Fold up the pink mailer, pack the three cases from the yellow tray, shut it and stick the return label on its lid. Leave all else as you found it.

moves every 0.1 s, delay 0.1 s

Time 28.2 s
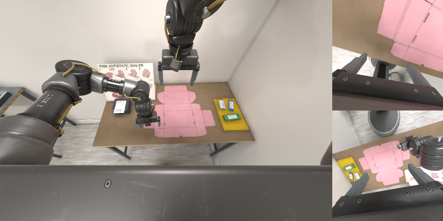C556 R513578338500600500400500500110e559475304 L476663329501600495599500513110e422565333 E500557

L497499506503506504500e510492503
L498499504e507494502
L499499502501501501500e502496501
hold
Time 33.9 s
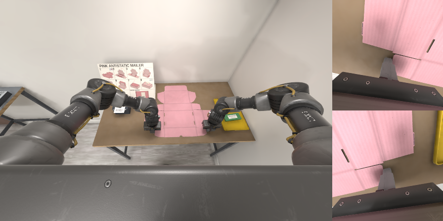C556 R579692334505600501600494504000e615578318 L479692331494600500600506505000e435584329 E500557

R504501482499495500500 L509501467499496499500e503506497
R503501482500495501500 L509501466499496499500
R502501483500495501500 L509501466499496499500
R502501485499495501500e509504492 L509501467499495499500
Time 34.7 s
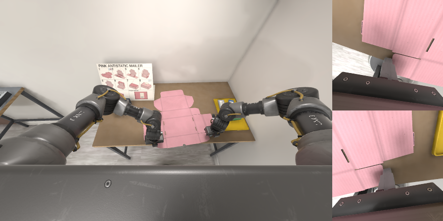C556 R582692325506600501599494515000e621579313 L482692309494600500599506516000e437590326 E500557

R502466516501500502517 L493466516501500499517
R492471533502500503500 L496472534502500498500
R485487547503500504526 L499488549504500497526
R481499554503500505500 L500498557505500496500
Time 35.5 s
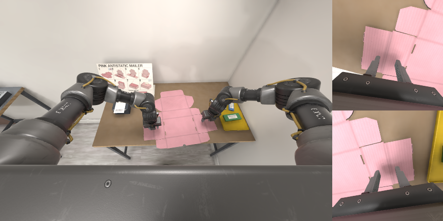C556 R575682353496600507599503516042e615572319 L480682337501600508599497516042e429578331 E500557

R485500541503501504503 L501500545504500497503
R490500529503500503500 L501500532503500498500
R493500519 L501500520503500499500
R497500509 L501500509502500499500
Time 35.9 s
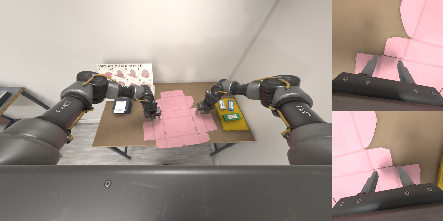C556 R568682370490599511598508516054e605575324 L481682356506599513598492516055e430576331 E500557

R498499504 L500500503
hold
hold
L500500500
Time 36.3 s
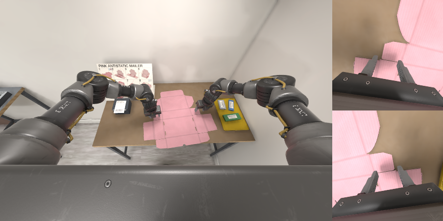C556 R567682373490599512598508516054e603575325 L481682359506599515598491516055e430577331 E500557

hold
hold
R499507501 L501507501
R498514502 L502514503
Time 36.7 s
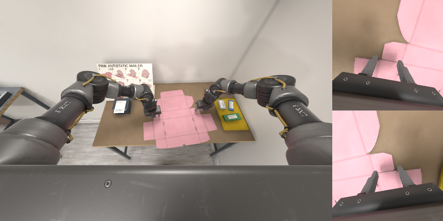C556 R567682373490599512598508516054e603575325 L481682359506599515598491516055e430577331 E500557

R498518502500501501500 L503518504
R498517502 L503517505
R498515501 L502515503
R498512500 L501511501
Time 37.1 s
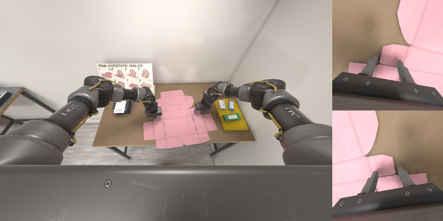C556 R567689373489599512598509515054e599580324 L482689360506599515598491516055e434581330 E500557

R497507499 L503507499
R495502499 L505503500
R493502499 L507503500
R493502499 L508502501
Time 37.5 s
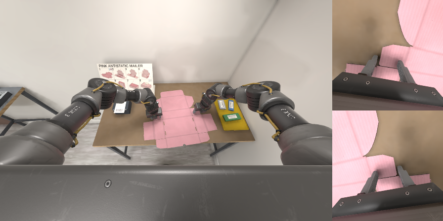C556 R566691374490599513599508515055e597582325 L482691361505599515598493516056e436583330 E500557

R495500499 L508500501500500497500
R497496500499500503500 L506497501501500496500
R498493500499500504500 L504493500501500495500
R497489500500500505500 L503490500501500494500
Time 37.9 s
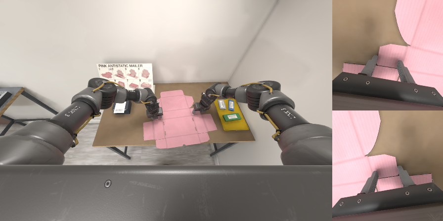C556 R565690373488599512598510515055e597582324 L484691361507599515598491515056e436583329 E500557

R496487499500500506500e511490500 L503487500501500493500
R495486499499500507500 L505486501501500493500
R493485499499500508500 L507484501501500493500
R491483499499500507500 L509482501501500493500
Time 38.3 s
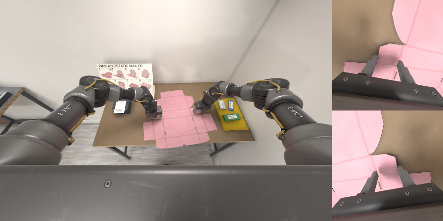C556 R564686373481598511597517515055e601578324 L484686361514598516597483515056e430581330 E500557

R486482499499499506500 L514481502501500494500
R481483498499499505500 L519482503501500495497
R476487497 L525487504
R471492496499500503489 L530492504e518496503
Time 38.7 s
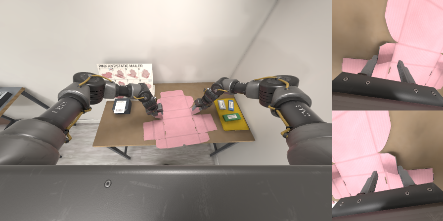C556 R561679373476597511596522515056e605575325 L487680362519597517597479515056e427577331 E500557

R466499495499500504500 L536498505501500495489e521501501
R464508495499499506476 L538506506500500493477
R465520495498499508500 L539519506500501491500
R473529497497500508500 L532530505500501492500
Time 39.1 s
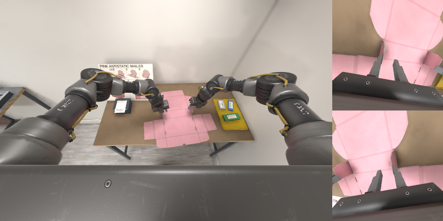C556 R550673374474596512596524515031e602573329 L498673366521596519596476515032e436575335 E500557

R482535498497500507500 L522536504500500493500
R481526501499500507500 L520528506500500493500
R485517498 L514518502501500495500
R488516494 L510516498
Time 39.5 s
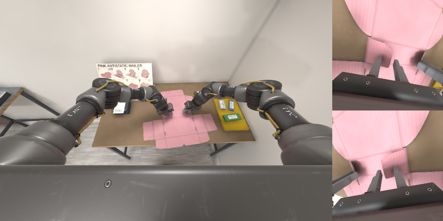C556 R539684369465593508593534514033e596581323 L509684364530594518593467515033e441583328 E500557

R493511496 L506511498
L503505501500500500497
R500503502 L501503501
R501500502 L500500501
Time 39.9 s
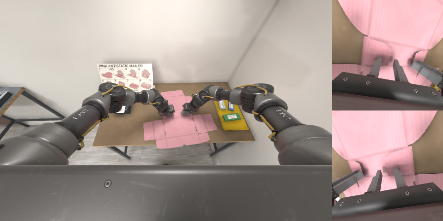C556 R537688369465593509593534514032e593585325 L511688365531593518593466514030e445587328 E500557

R505489501500500498500 L497490500500500502500
R510477502501500495500 L491477499500500505500
R517470503501500492500 L483470498499500508500
R522470503501500491500 L478469496499500509503
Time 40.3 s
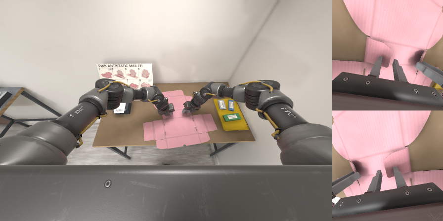C556 R540682369469595510594530514032e595581325 L509682364527595518595471514030e444583329 E500557

R521467503501500491500 L479467496498500509500
R516466500501502492506 L485466494498500508540
R513476486501513497500 L501479477494500509540e516479505
R514489470500525503512e537498484 L514497458490500511540
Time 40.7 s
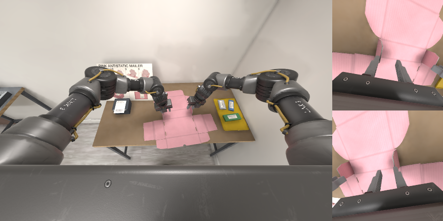C556 R548669370480597512598518512036e601570327 L502669362516597516597482515052e440573333 E500557

R516497460500532506500 L522513449489501512540
R517499458500534507506 L522522452489501511535
R514500459500534506500 L513532469493501507500
R511500460500534506504 L504537487
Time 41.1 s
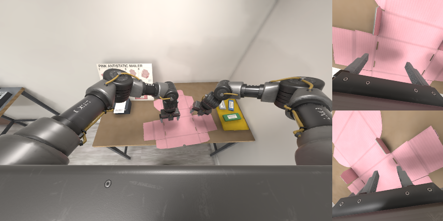C556 R553667355480596521592526469050e615571319 L509675344501600501599499515109e455574331 E500557

R505501459500534506500 L498532497
R500503456500534506500e511515485 L498520499
R491506451500534506500e497520494 L501510499500500500500
R484510449500533506500e482526502 L501505500
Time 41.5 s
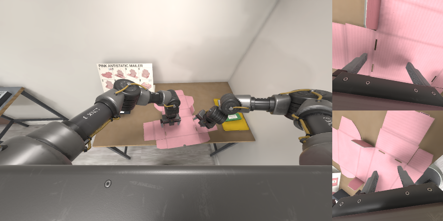C556 R556667337485594530564533431054e625577310 L510686342500600500599500515109e462582326 E500557

R479511453500529505500e470529508
R478511459500525504500e461531510
R479513465500521503500
R483522472500517503500
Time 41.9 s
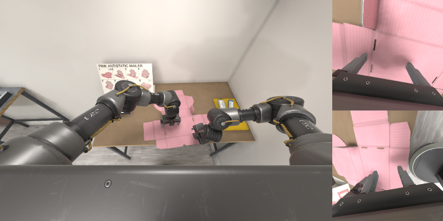C556 R548672318491593535531536412054e615588312 L510687342500600500599500515109e462583325 E500557

R489529481500512502500
R495526487500508501500
R497517492500505501500
R498508496
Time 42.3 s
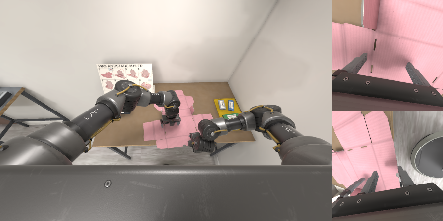C556 R543682311494593537515537408054e606600310 L510687342500600500599500515109e462583326 E500557

R498503498
hold
hold
R500500500
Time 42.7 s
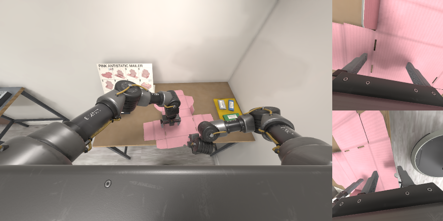C556 R543683310494593537514537408054e606601309 L510687342500600500599500515109e463583325 E500557

hold
hold
R499506501 L500505499
R499515503 L500512498
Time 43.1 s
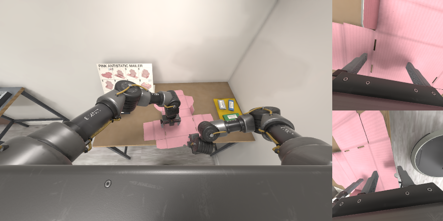C556 R543683310494593537514537408054e606601309 L510687342500600500599500515109e462583325 E500557

R500521505 L501516498500499500500
R500522506 L501515500
R500517506 L500511500
R499508507e498497504
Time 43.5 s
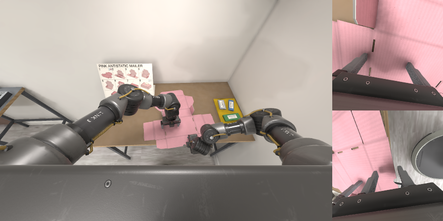C556 R543692313494593537514537408054e608602308 L510692342500600500599500516109e464586324 E500557

R499502508
R499501509
R500498506
R500494504
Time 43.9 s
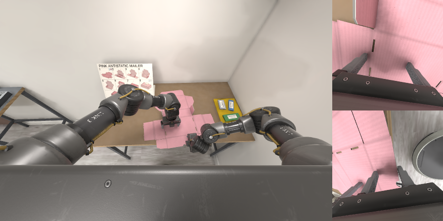C556 R543693315494593537514537408055e607601309 L510692342500600500599500516109e465586324 E500557

R500491503
R500490504
R500489505
R499487506
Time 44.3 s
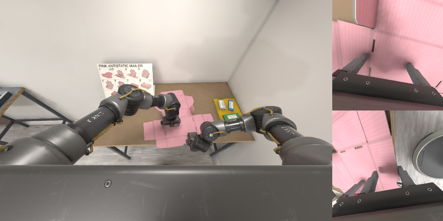C556 R543689316494593537514537408055e607601309 L510692343500600500599500516109e464586324 E500557

R499485509
R498484512
R498484515
R497484518499500501500 L499509499
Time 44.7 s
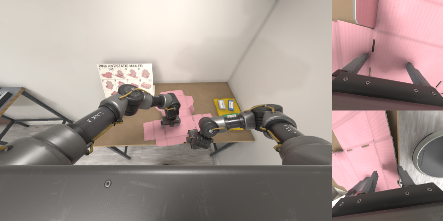C556 R542683318494593536514537408056e607599311 L510692343500600500599500516109e464586324 E500557

R497484521498500503500
R497484524496500506500
R499489527494500507500
R501494528492500507500
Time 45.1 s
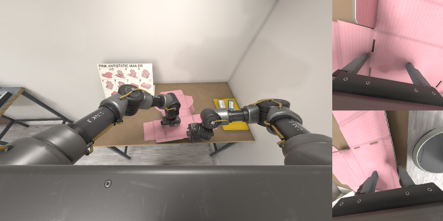C556 R542677325489594531513533406055e609593314 L510692343500600501599500517109e465586324 E500557

R501499529491499507500
R500503529491499507500e507489502
R500507529492499506500e503492503
R500511528494499505500e498497503
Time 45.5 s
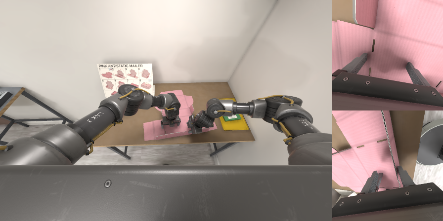C556 R541677335480596519512522403055e613588314 L510692343500600501599500517109e464586324 E500557

R500515525495499503500
R501518522496500502500
R500520517497500501500
R500521513
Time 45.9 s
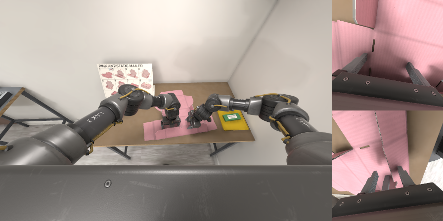C556 R541682343475596511512514402055e611588316 L510692343500600501599500517109e465586324 E500557

R501520511500499499500
R501519509
hold
hold
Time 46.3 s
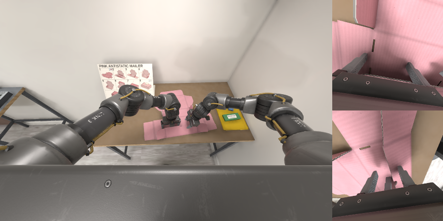C556 R541684346476597507513511401056e608589318 L510692344500600501599500517109e465587325 E500557

hold
hold
hold
hold
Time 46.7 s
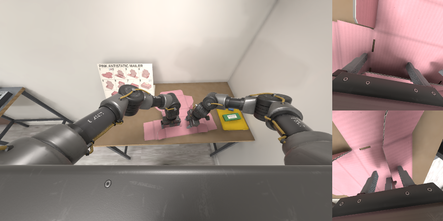C556 R541685346476597507513511401055e607589318 L510692343500600501599500517109e465587325 E500557

hold
hold
hold
R502506503
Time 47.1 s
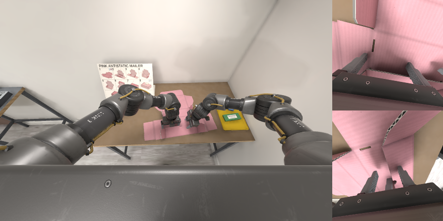C556 R541685346476597508513512401055e607590317 L510692343500600501599500517109e465586324 E500557

R503496498503501500500 L499509499499501500500
R504484491504501500500
R505479484504501500500
R505479479505501499500
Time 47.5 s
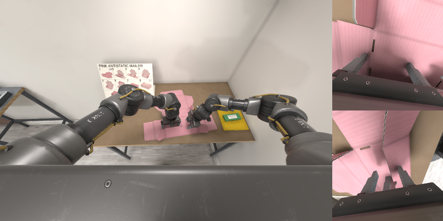C556 R541681342476596512512515402055e610589316 L510692343500600500599500517109e465586324 E500557

R505482475505500498500
R505484474503500496500
R506482480500500495500e501488506
R508478490498498494493e497480513 L499508499
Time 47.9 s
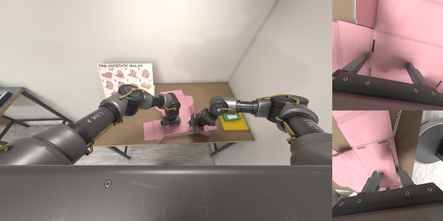C556 R543673332480596517512520403054e616586313 L510692343500600500599500517109e464586324 E500557

R516482507500487493500 L499504499
R524489522502475492489 L499499499
R528493530503469492500 L499494499
R526493531504468492494 L501490499500498499500
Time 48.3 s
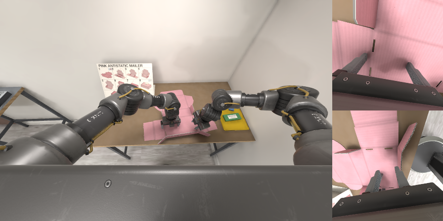C556 R551667335486598515535519408040e617578316 L510691342500600500599500516109e464586324 E500557

R521494532504468491500 L507491500499486498500
R513496533504468491497 L513496501497473496500
R506498537504467492500 L517500501496465495500
R501500538504468492500e482487515 L517502502496463495500
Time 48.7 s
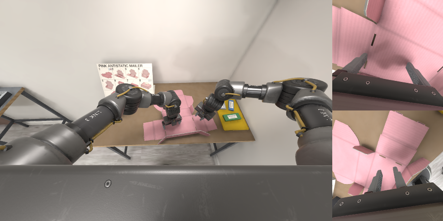C556 R558665347490598514570517430031e617572318 L513688342503600499594498534109e463586324 E500557

R495501539504468492500e476488517 L517501502496464496500
R492501539505468492497e471490518 L517500502497464496500
R490501539505468492500 L518500501497463495500
R490501538505469492500 L518500502497463495500
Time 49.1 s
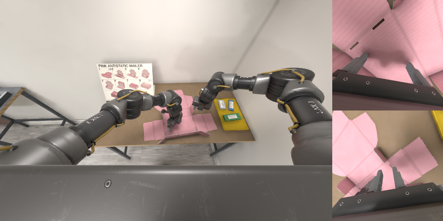C556 R557665363494598516595511470028e608567325 L520688343510599497564496577109e464590321 E500557

R491505533504473493500 L517500503497464495500
R493510526503479495500 L518500503497464495500
R496511517502487497500 L517501503497464495500
R497507510501492498500 L517500503497465495500
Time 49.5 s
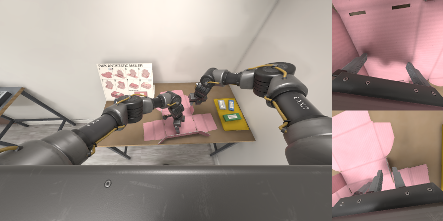C556 R553667377496598520599502510028e596566330 L528688344519598500511498599109e465595318 E500557

R499503504501496499500 L510500501498478497500
R499502501501498499500 L504500500499491499500
R500501500
hold
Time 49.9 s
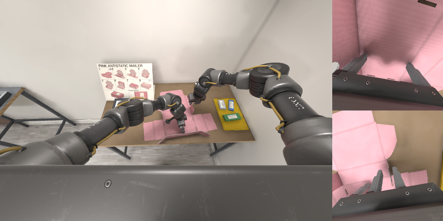C556 R552669379497598521599500516028e593567331 L531688345522598503483500599109e465598317 E500557

hold
R500512501500500500495 L501504502
R500524503500499500500 L502509504500499500500
R499532503 L502512503
